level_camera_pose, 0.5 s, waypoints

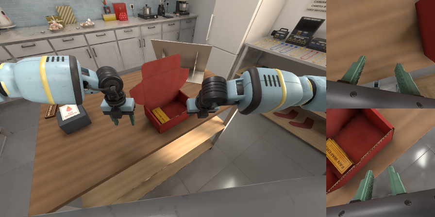R 144 410 364, -3 91 41, 100 0 5, 30. L -166 415 318, 0 100 0, 100 0 0, 61. Base. Head -7 46. Camera 534, 0 72 69, 100 0 0
R536603341497591541600500505030 L459604329500600500600500500061 B500500500 E500500

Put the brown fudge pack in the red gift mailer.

L459604330 B499561438
